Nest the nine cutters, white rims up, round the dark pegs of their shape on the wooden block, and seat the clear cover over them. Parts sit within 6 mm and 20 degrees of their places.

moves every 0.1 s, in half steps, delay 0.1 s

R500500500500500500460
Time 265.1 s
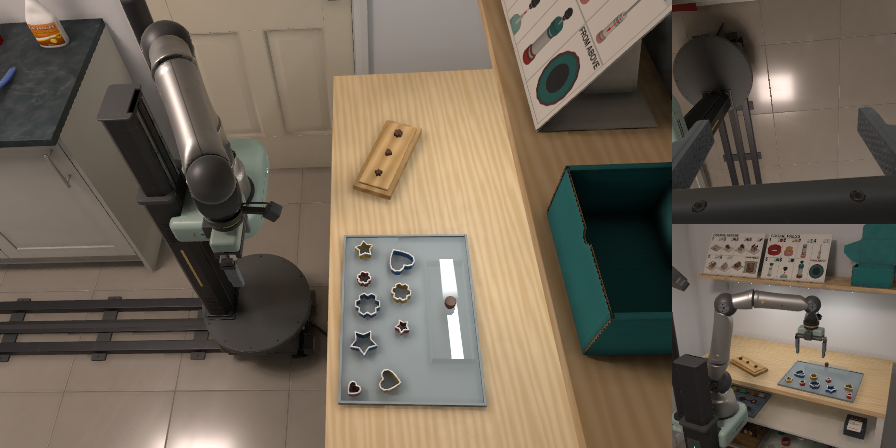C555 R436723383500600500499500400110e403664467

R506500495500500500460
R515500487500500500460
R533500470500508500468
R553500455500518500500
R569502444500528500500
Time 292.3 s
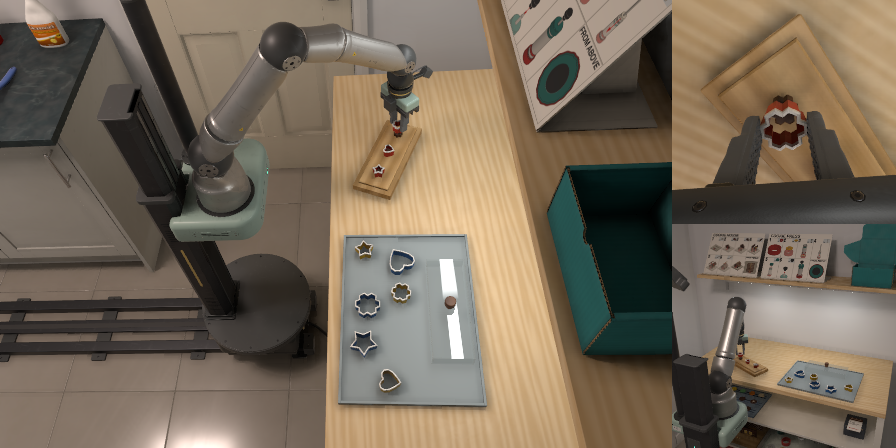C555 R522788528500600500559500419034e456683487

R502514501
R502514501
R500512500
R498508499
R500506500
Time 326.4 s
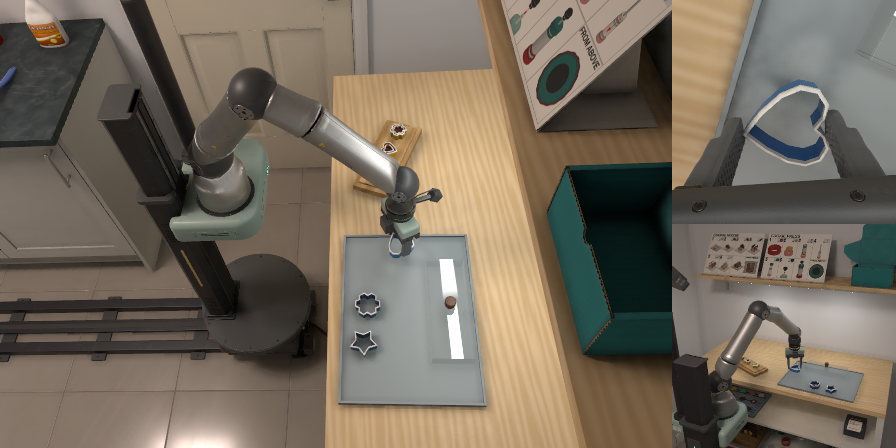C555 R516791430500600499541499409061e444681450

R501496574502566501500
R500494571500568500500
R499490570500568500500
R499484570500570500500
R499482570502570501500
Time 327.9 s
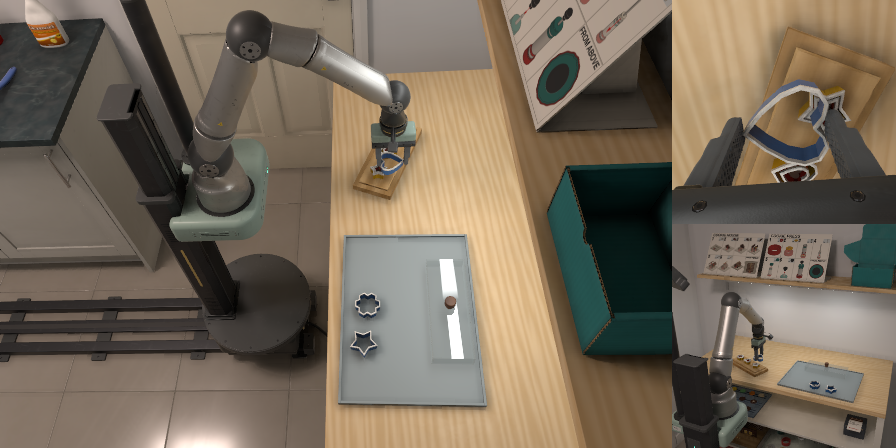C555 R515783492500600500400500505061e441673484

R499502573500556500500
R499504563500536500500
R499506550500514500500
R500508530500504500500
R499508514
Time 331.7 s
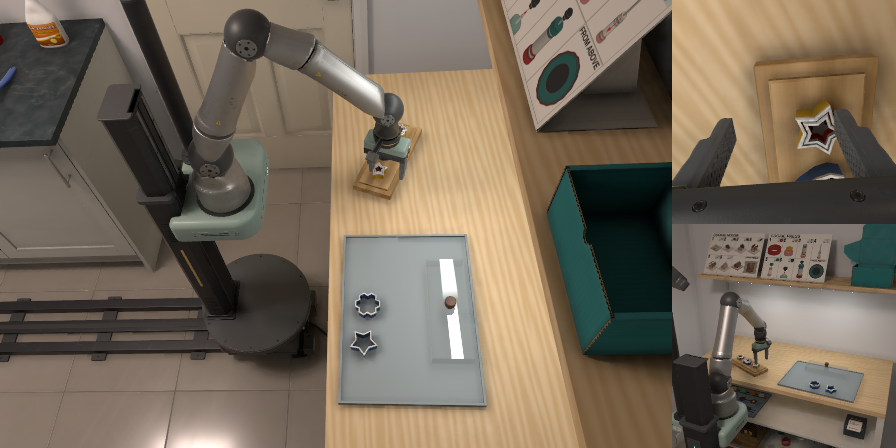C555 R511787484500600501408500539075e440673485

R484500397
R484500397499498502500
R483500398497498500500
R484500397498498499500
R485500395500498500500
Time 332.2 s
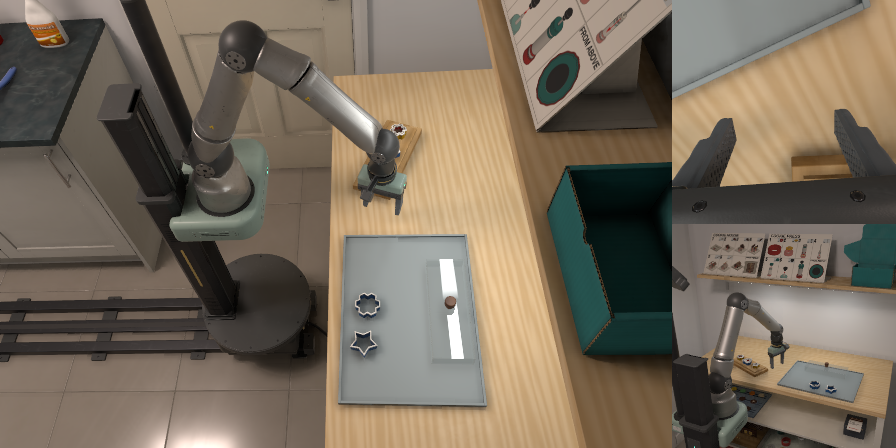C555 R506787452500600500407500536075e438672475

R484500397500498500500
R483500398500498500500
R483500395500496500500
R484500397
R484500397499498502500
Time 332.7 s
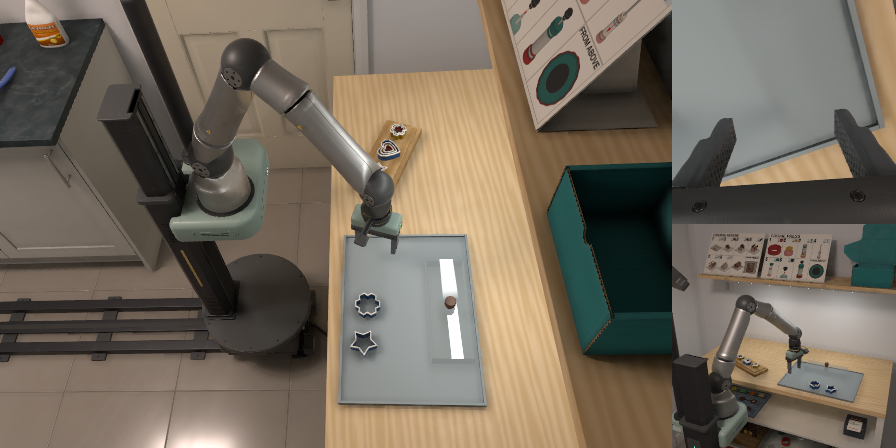C555 R502787426500600501406500534075e440675464

R484500397497498500500
R484502397498498499500
R484500397500498500500e506524444
R484500397500498500500
R484500397498498499500
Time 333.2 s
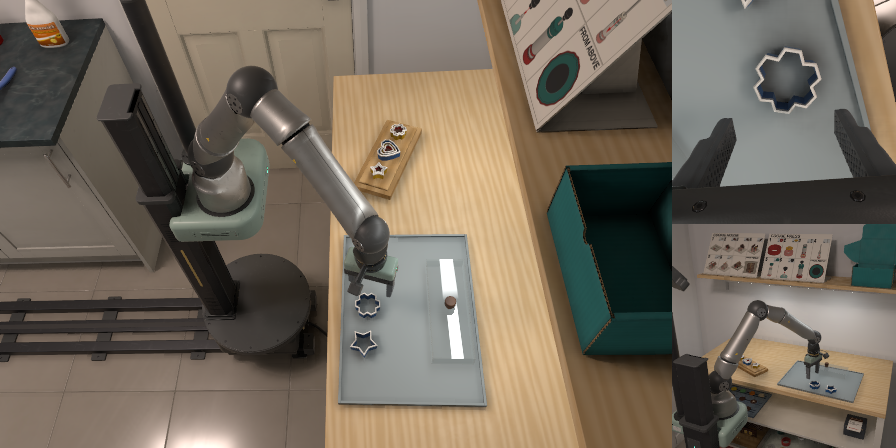C555 R498787397500600501405500532075e443681450

R484502404498498499500
R485508412500498500500
R490516431
R494524452
R497522475
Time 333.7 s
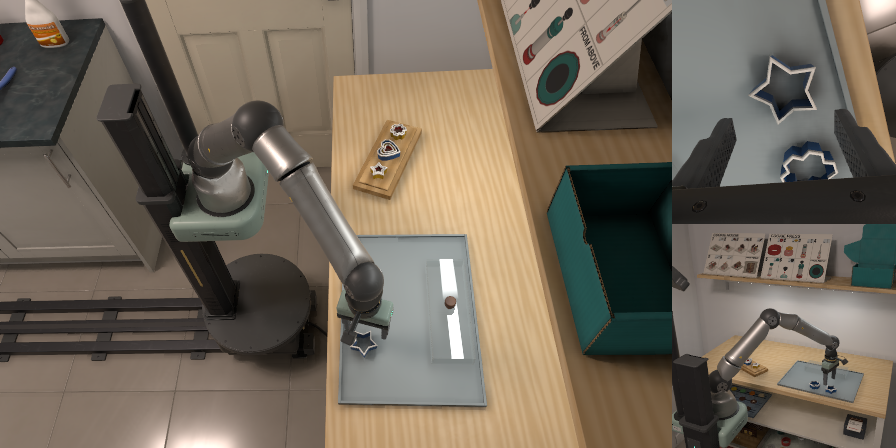C555 R494789370500600501405500530075e445690436

R499516489
R500510497
hold
hold
hold
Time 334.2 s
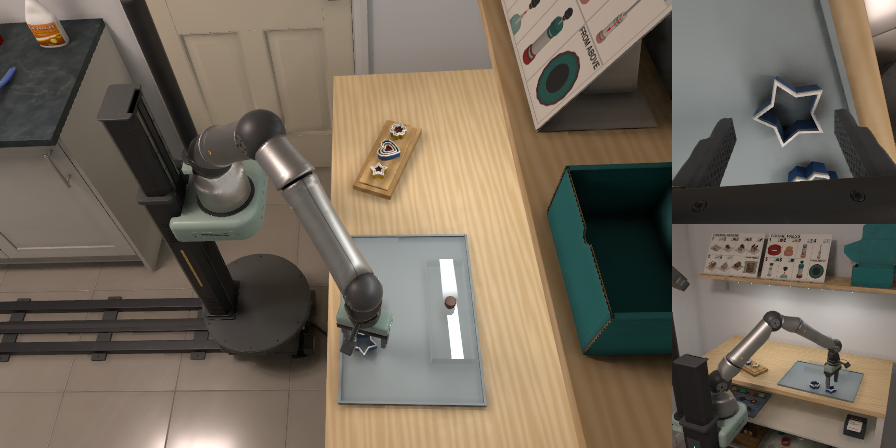C555 R493793368500600500405500530075e447693433

R499508502
R499518502
R500524500
R501524498
R500520500
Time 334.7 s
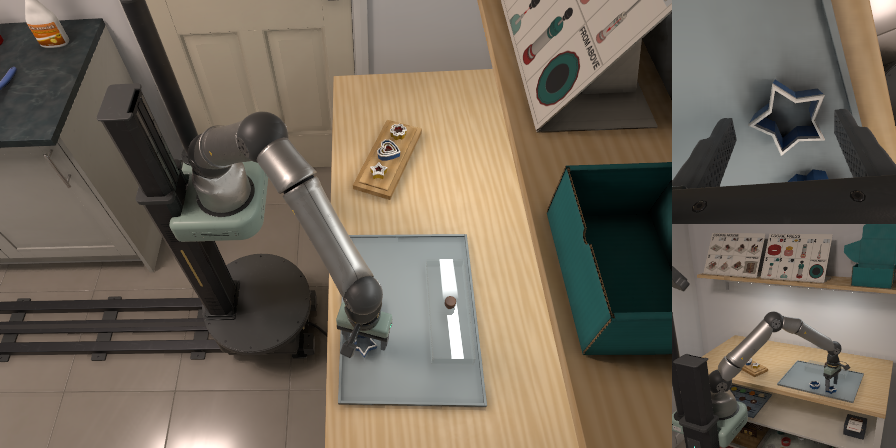C555 R493797368500600500405500530075e447694432

R500512500
R500506500
hold
hold
hold
R500498500500500500460
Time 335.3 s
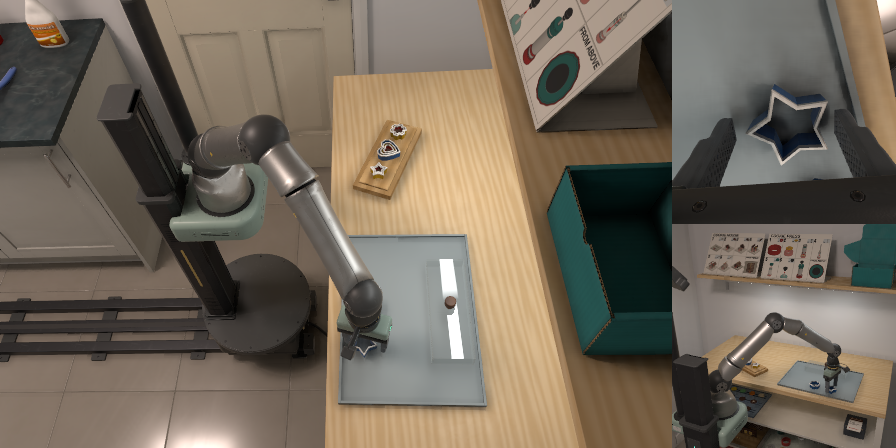C555 R493799368500600500405500530075e448695432

R500498500500500500460
R500500500500500500460
R500500500500500500490
R500494500500500500490
R502482501500500500490
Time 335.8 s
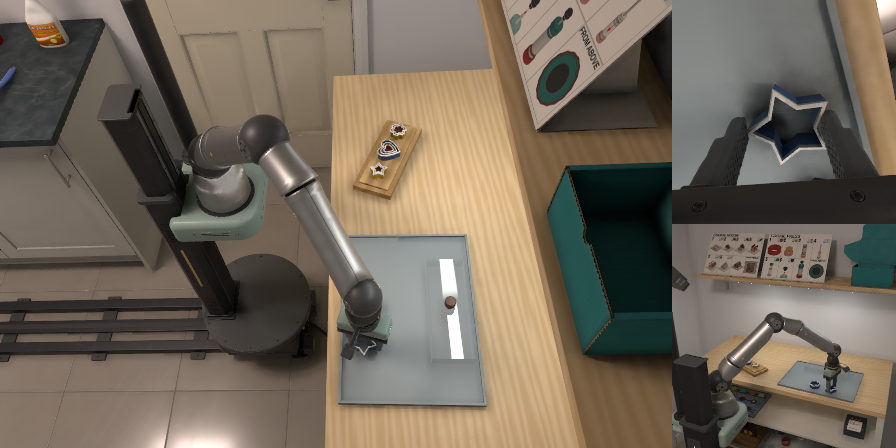C555 R493799368500600500405500530055e448695432

R509468515
R521456539500498500500
R530462566499494502500
R535480585499490502500
R535494595500488500500
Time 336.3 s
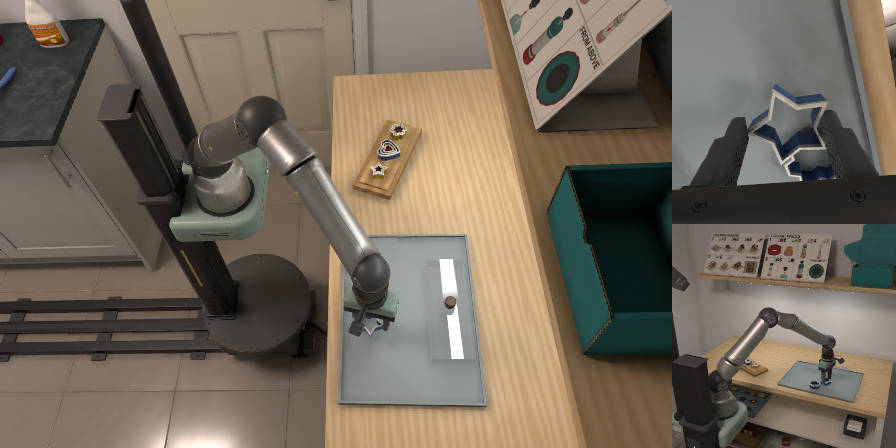C555 R498790379500600500404500527055e447689439

R530498599501488498500
R522500598500486500500
R517500602502486501500
R513500604502486501500e485474542
R509500603500486500500
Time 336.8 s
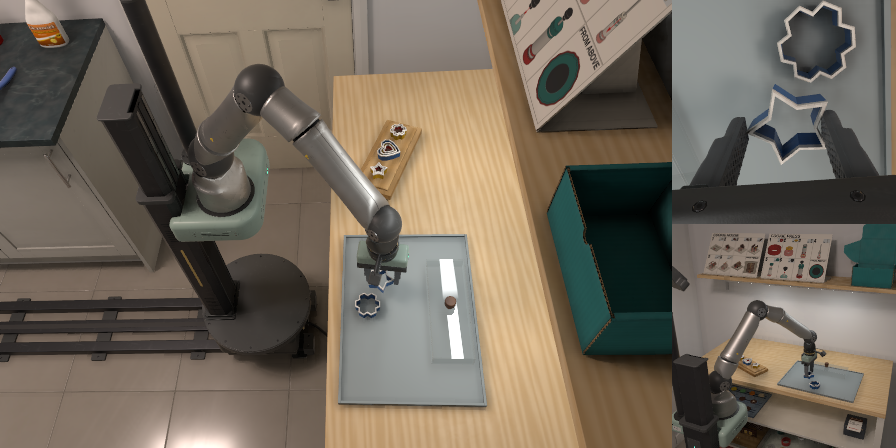C555 R505790407500600500401500514055e446682453

R506500603500486500500
R506500603500486500500
R504498602500486500500
R506498603502486501500
R506492603502486501500
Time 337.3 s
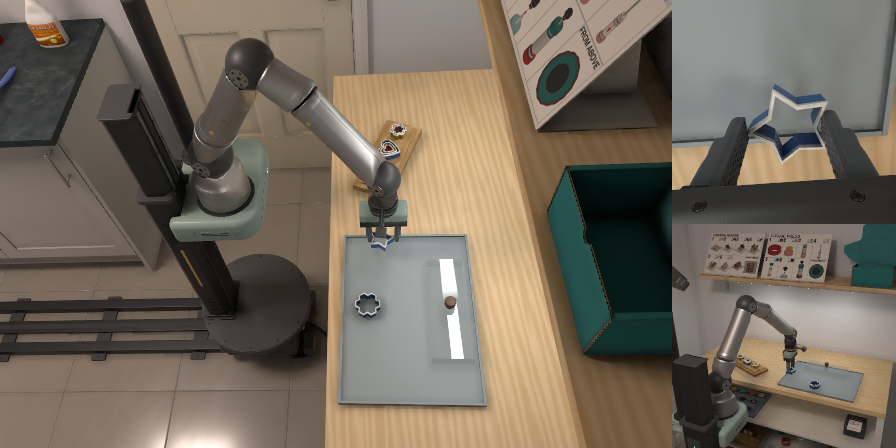C555 R506790436500600499400500500055e442675465

R504482602500488500500
R501476600500488500500
R501474600502486501500
R501478600502486501500
R502486602500486500500
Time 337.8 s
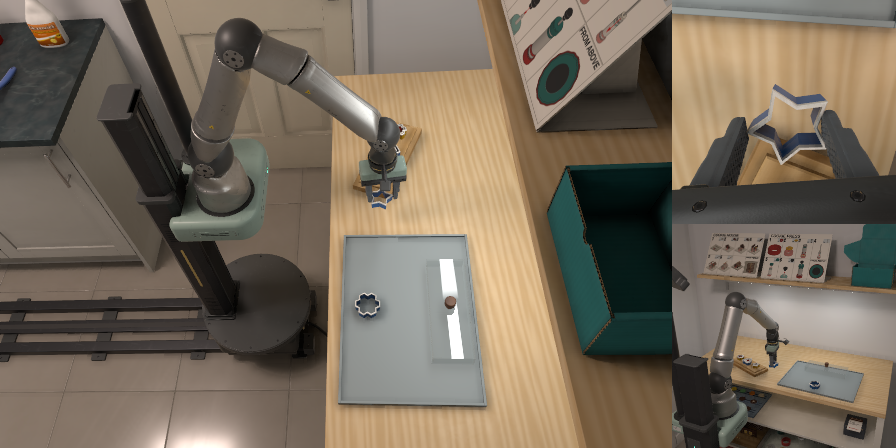C555 R507784464500600500401500487055e437671476

R501494597501488498500
R499500586500490500500
R500504571500494500500
R500508556
R500508536
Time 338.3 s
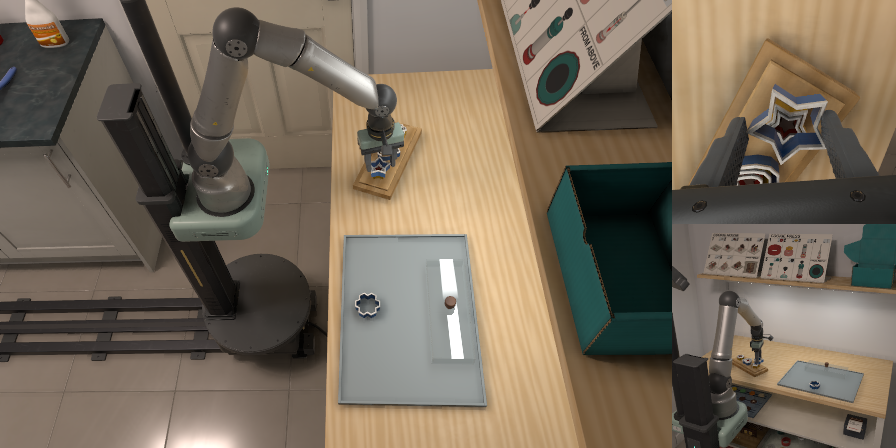C555 R507783488500600499402500479055e435670483

R501508518
hold
R499502502
hold
hold
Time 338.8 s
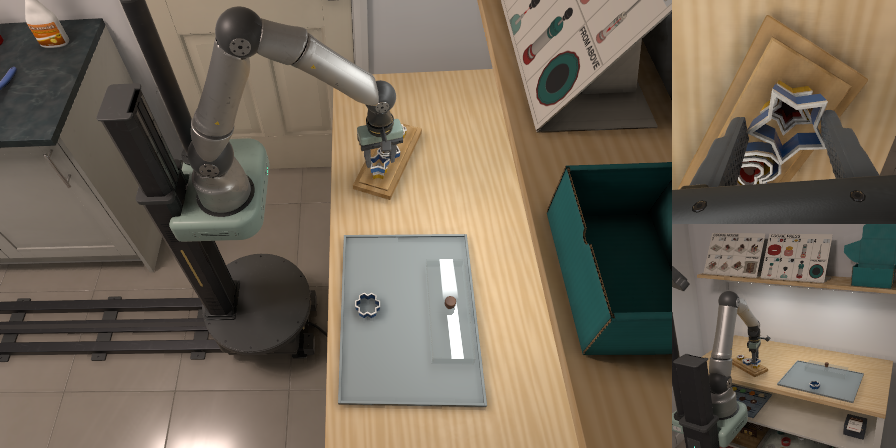C555 R507785492500600500402500479055e436671484

hold
R501506498502498501500
R501512498503496500500
R501514498
R500514500
R500516500
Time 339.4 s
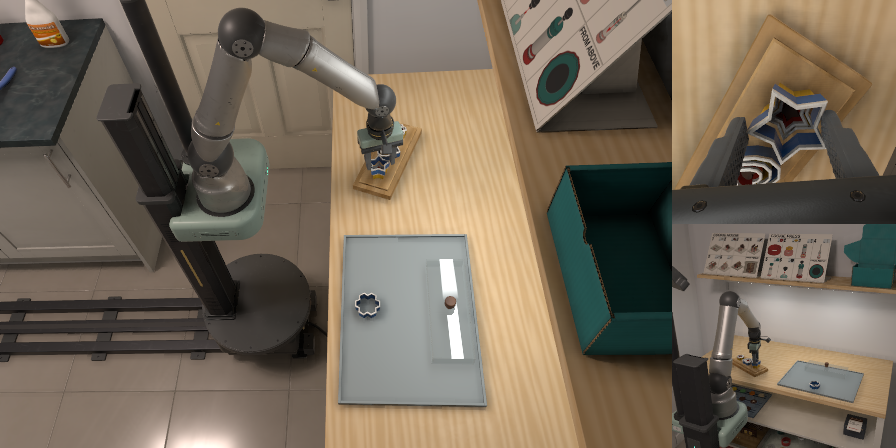C555 R507787492500600501403501477055e437671484

R500518500
R500518500
R500516500
R500512500
R500510500e506504492
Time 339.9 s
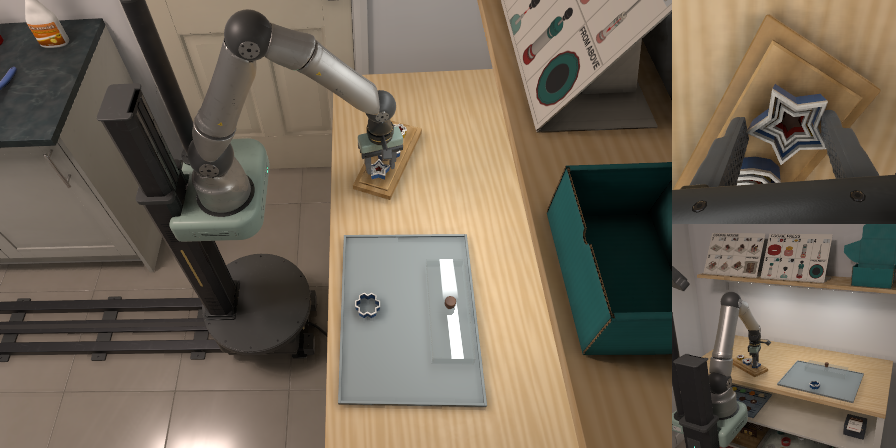C555 R507792492500600501403500477055e440673484

hold
hold
R500500500
hold
R500500500500500500523
R500500500
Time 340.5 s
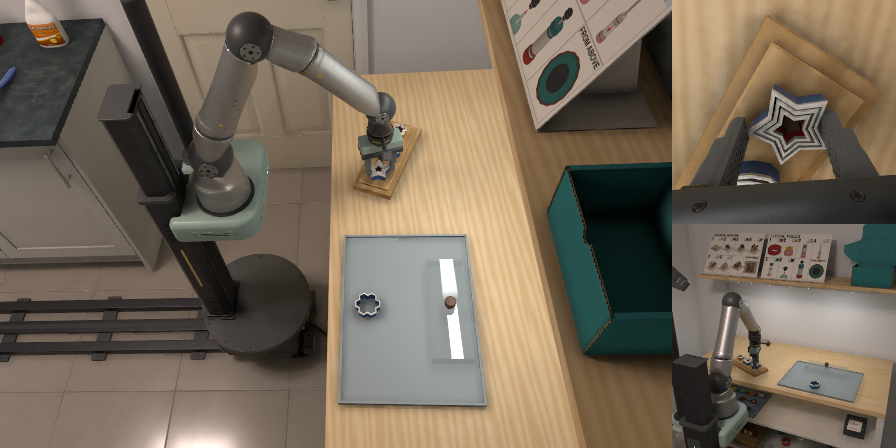C555 R507793492500600501403501477055e441673483

hold
hold
R500498500
R499486494
R498476483
R494476452500502500500
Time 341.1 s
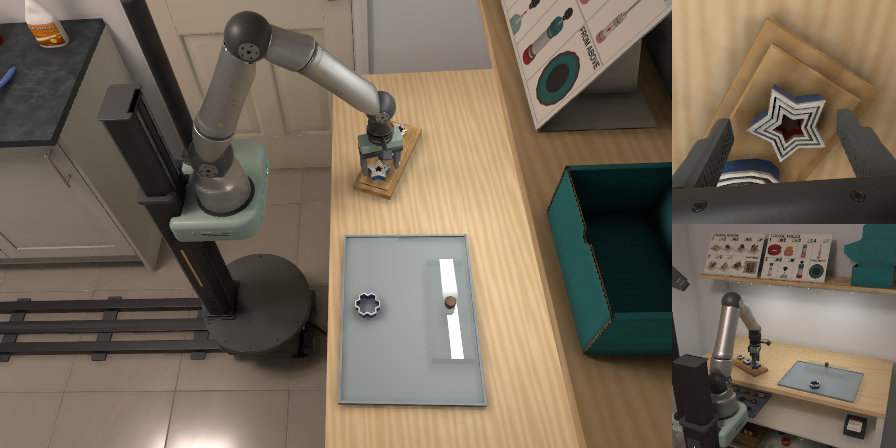C555 R507791491500600501403501477078e440673483

R490482421499504502500
R488490402500506500500
R487496396500508500500
R486498391500510500500
R488500392500510500500
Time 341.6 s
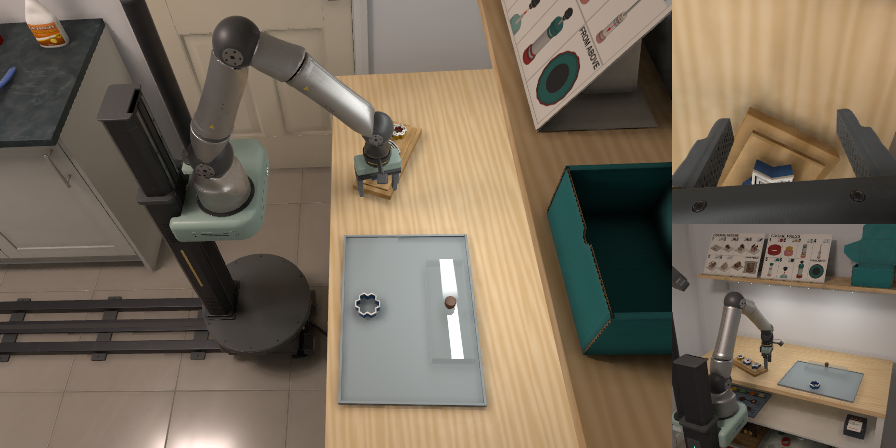C555 R504787467500600501402500482078e435671477

R486500391499510502500
R486500391499512502500
R486502391500512500500
R486502391498510499500
R488500392498510499500
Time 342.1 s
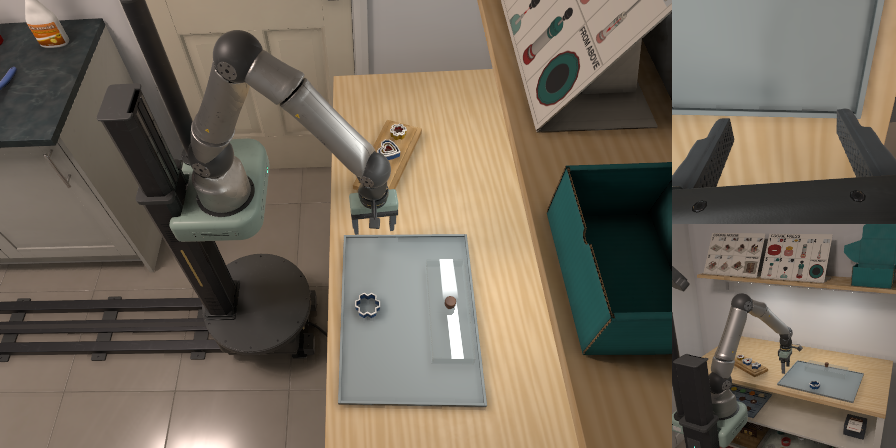C555 R500788436500600501400500493078e436672467

R485500392499510502500
R486500391499510502500
R487500393498510499500
R488502402498508499500e508520451
R490508411500506500500
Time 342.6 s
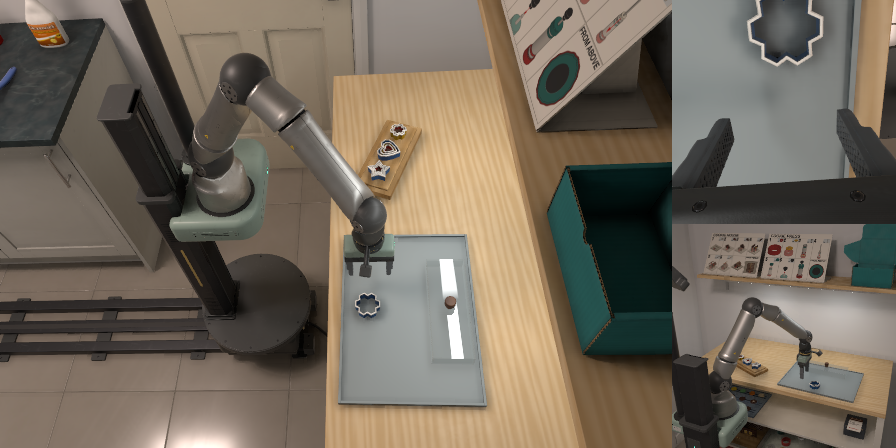C555 R497788409500600500400500502078e440677456

R492516433500504500500
R493522457
R497518478
R501514493
hold
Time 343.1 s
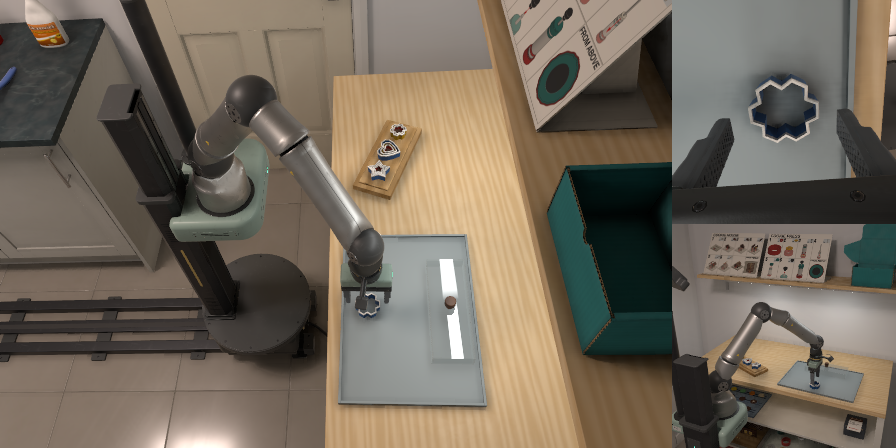C555 R495792392500600500400500505078e443682446

R500502500
hold
hold
R500508500
R500518500
R500524500
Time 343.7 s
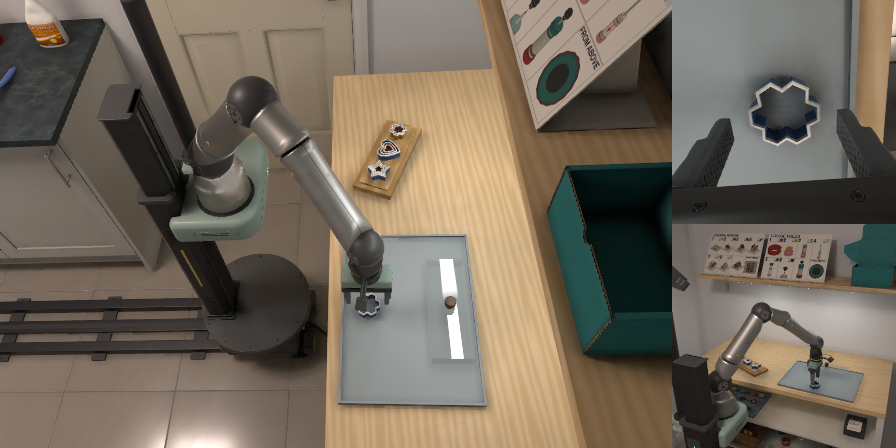C555 R495793392500600500400500505078e443683446

R500526500
R499520502
R500514500
hold
hold
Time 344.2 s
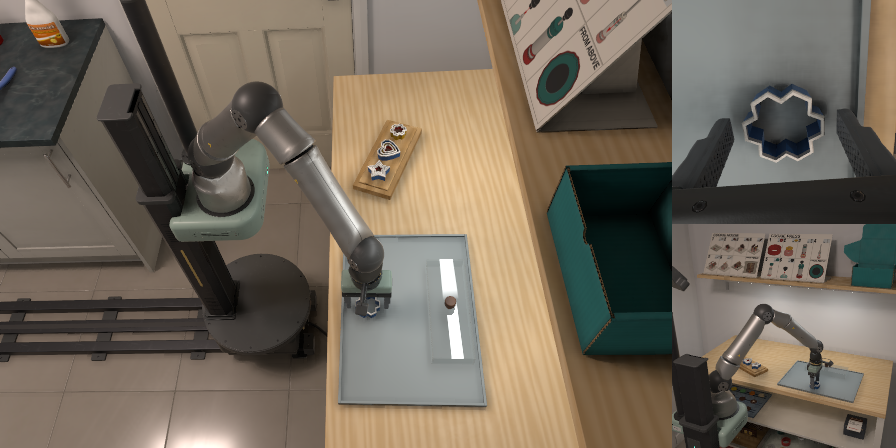C555 R495799392500600500400500505078e445685444

hold
R500500500500500500460
R500500500500500500460
R500500500500500500460
R500500500500500500490
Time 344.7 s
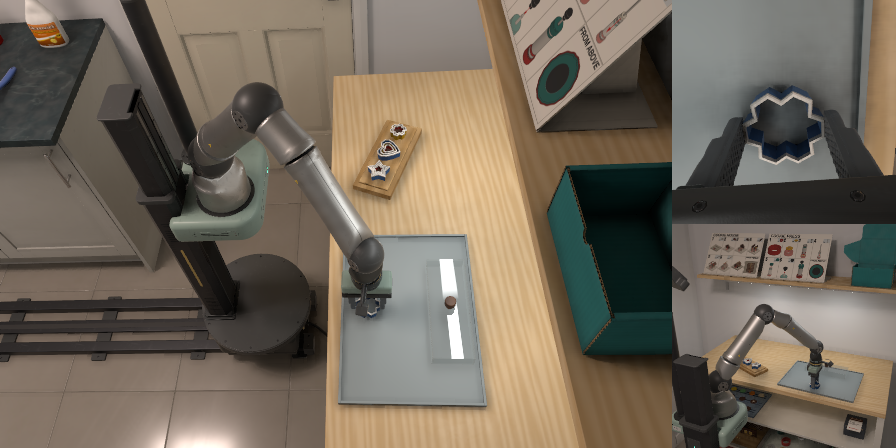C555 R495799392500600500400500505059e446685444

R500498500500500500490
R499486502500500500490
R502472507
R515462527
R528458552
R534470577500498500500
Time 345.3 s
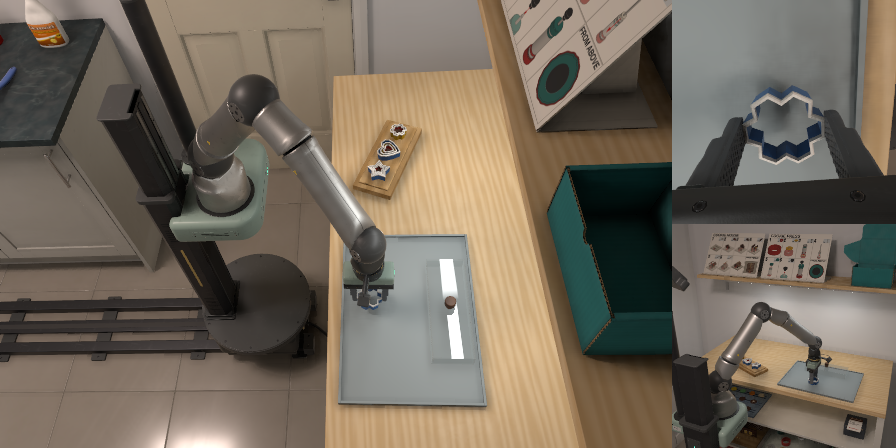C555 R497792396500600500400500505059e444683447

R536488591500496500500
R530498599
R526500601500496500500
R522500603
R517500605502496501500
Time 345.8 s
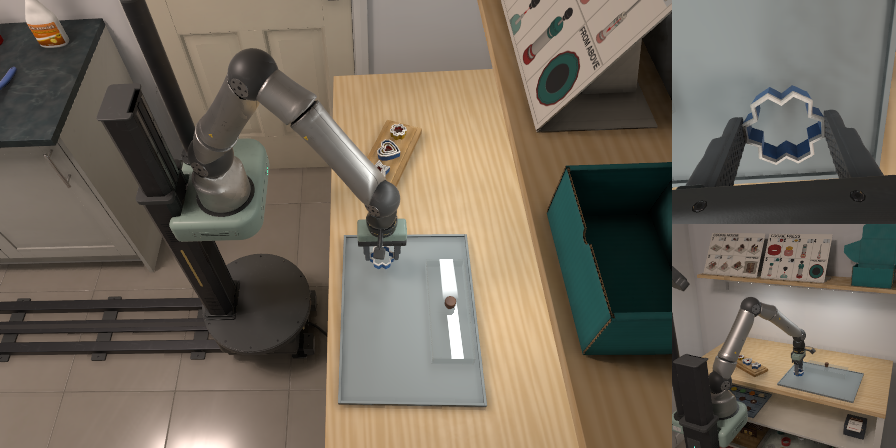C555 R506790423500600500400500502059e444678460

R513498604502496501500
R512494603500496500500
R513486601500496500500
R513476601500496500500
R513474601502496501500
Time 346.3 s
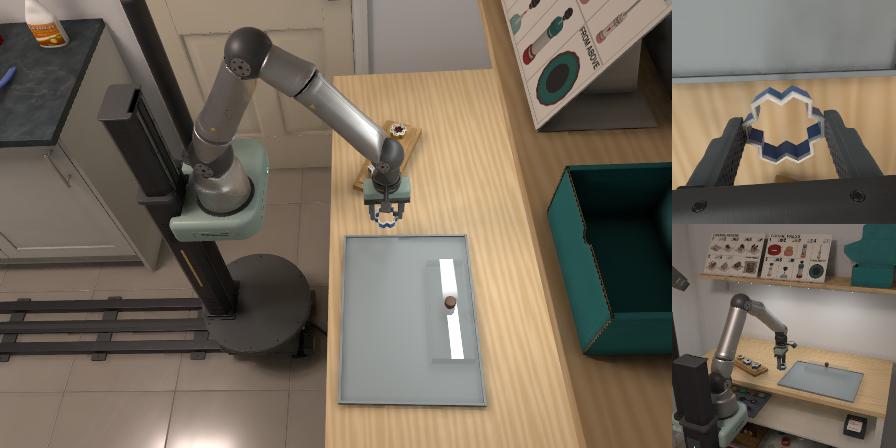C555 R509788449500600499400500499059e441674472

R516476601502496501500
R517486602500496500500
R516494603501496498500e502500524
R517498602501496498500e507504523
R518498600500496500500e514506528
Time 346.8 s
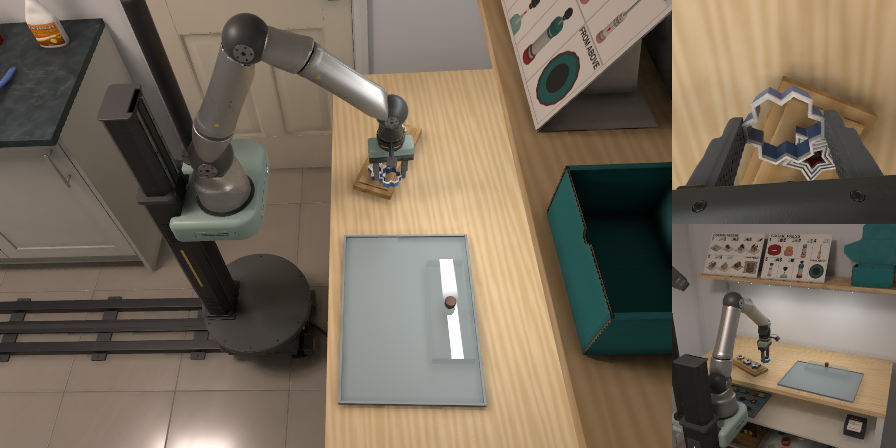C555 R513783480500600500400500494059e439672481

R517500605500496500500
R517502605500496500500
R519500603500496500500
R518500600501496498500
R517500592
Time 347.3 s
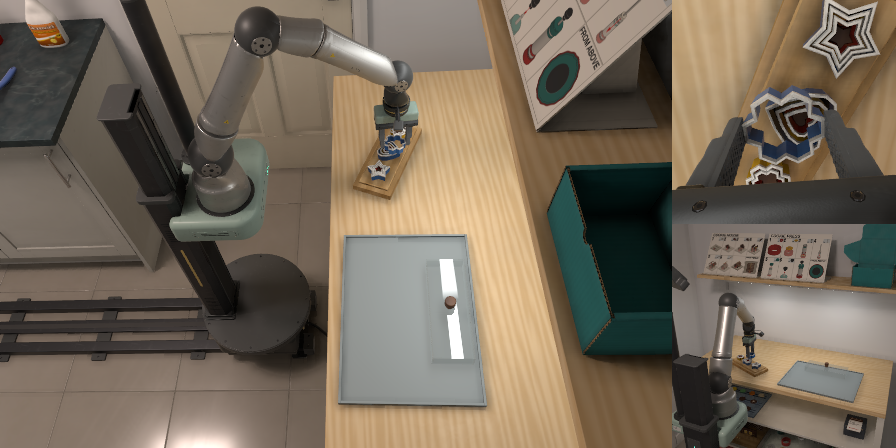C555 R519783509500600499400500491059e444675490

R514502579502498501500
R512506563
R510508546
R505508526
R501506511
